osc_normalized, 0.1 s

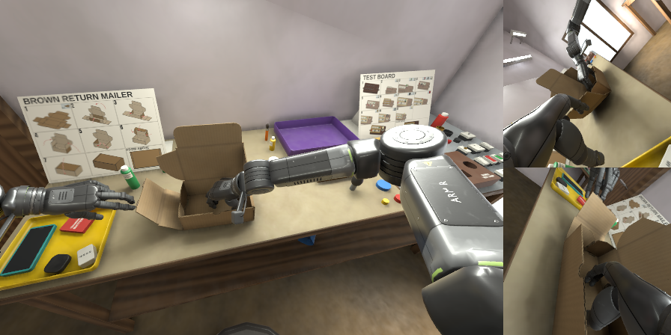R 485 -27 18, 15 -6 -99, 51 86 3, 49, tips 14 19 123, 23 82 125, 6 83 125, -10 40 65, -21 39 58. L 488 272 89, 30 -32 -90, 2 94 -33, 83, tips 15 2 124, 23 -96 127, 6 -97 125, -10 -40 67, -22 -39 60. Base. Camera 112 -17 541, 70 -18 -69, -23 -97 2

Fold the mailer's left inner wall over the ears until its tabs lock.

[0.000, 0.000, 0.000, 0.000, 0.000, 0.000, -0.20, 0.000, 0.000, 0.000, 0.000, 0.000, 0.000, 0.000, 0.000, 0.000, 0.000, 0.000, 0.000, 0.000, 0.000, 0.000, -0.002, -0.061, -0.018, -0.036, -0.003, -0.017, -0.65, 0.001, -0.026, 0.007, -0.005, 0.013, 0.005, 0.000, 0.000, 0.000, 0.000, 0.000, -0.007, -0.001, 0.000, -0.007, 0.000, 0.000, 0.000]
